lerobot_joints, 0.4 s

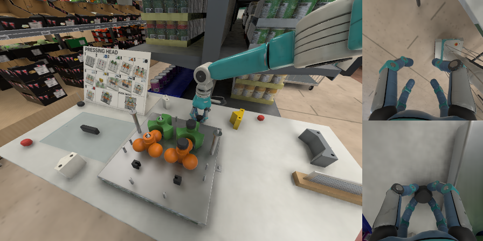R joints 51 34 -69 51 72 -64 -63, 520 -306 840, 0 0 -100, 0 100 0, 29, tips 0 -20 123, 21 0 123, 0 22 123, -21 0 122. L joints 21 96 -49 132 -106 63 0, 272 421 1014, 1 0 -100, 67 -74 1, 54, tips 0 34 123, 33 0 123, 0 -34 123, -33 0 123. Torso joints 621. Base. Head -25 42. Camera 152 -35 1223, 67 -31 -67, -42 -91 0
{"right_j1.pos": 50.8, "right_j2.pos": 34.2, "right_j3.pos": -69.4, "right_j4.pos": 51.5, "right_j5.pos": 72.1, "right_j6.pos": -63.9, "right_j7.pos": -63.0, "right_grip.pos": 23, "right_thumb_x.pos": 0.0, "right_thumb_y.pos": -19.6, "right_thumb_z.pos": 123.0, "right_index_x.pos": 21.2, "right_index_y.pos": 0.0, "right_index_z.pos": 122.5, "right_middle_x.pos": 0.0, "right_middle_y.pos": 22.4, "right_middle_z.pos": 122.9, "right_ring_x.pos": -20.9, "right_ring_y.pos": 0.0, "right_ring_z.pos": 122.3, "left_j1.pos": 21.0, "left_j2.pos": 95.6, "left_j3.pos": -49.5, "left_j4.pos": 131.5, "left_j5.pos": -105.9, "left_j6.pos": 63.4, "left_j7.pos": 0.1, "left_grip.pos": 43, "left_thumb_x.pos": 0.0, "left_thumb_y.pos": 33.8, "left_thumb_z.pos": 122.9, "left_index_x.pos": 33.3, "left_index_y.pos": 0.0, "left_index_z.pos": 123.0, "left_middle_x.pos": 0.0, "left_middle_y.pos": -33.6, "left_middle_z.pos": 123.1, "left_ring_x.pos": -33.2, "left_ring_y.pos": 0.0, "left_ring_z.pos": 123.0, "t1.pos": 621.5, "forward.pos": 0.0, "left.pos": 0.0, "turn_left.pos": 0.0, "pan.pos": -25.0, "tilt.pos": 41.9}

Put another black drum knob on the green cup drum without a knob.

{"right_j1.pos": 51.4, "right_j2.pos": 37.0, "right_j3.pos": -68.9, "right_j4.pos": 56.6, "right_j5.pos": 71.9, "right_j6.pos": -66.1, "right_j7.pos": -60.7, "right_grip.pos": 11, "right_thumb_x.pos": 0.0, "right_thumb_y.pos": -1.8, "right_thumb_z.pos": 113.7, "right_index_x.pos": -3.3, "right_index_y.pos": 0.0, "right_index_z.pos": 109.1, "right_middle_x.pos": 0.0, "right_middle_y.pos": -4.1, "right_middle_z.pos": 108.7, "right_ring_x.pos": 3.9, "right_ring_y.pos": 0.0, "right_ring_z.pos": 109.5, "left_j1.pos": 21.0, "left_j2.pos": 95.6, "left_j3.pos": -49.5, "left_j4.pos": 131.5, "left_j5.pos": -105.9, "left_j6.pos": 63.4, "left_j7.pos": 0.0, "left_grip.pos": 43, "left_thumb_x.pos": 0.0, "left_thumb_y.pos": 33.1, "left_thumb_z.pos": 123.0, "left_index_x.pos": 33.3, "left_index_y.pos": 0.0, "left_index_z.pos": 123.0, "left_middle_x.pos": 0.0, "left_middle_y.pos": -33.1, "left_middle_z.pos": 123.2, "left_ring_x.pos": -33.1, "left_ring_y.pos": 0.0, "left_ring_z.pos": 123.2, "t1.pos": 621.5, "forward.pos": 0.0, "left.pos": 0.0, "turn_left.pos": 0.0, "pan.pos": -24.9, "tilt.pos": 41.9}
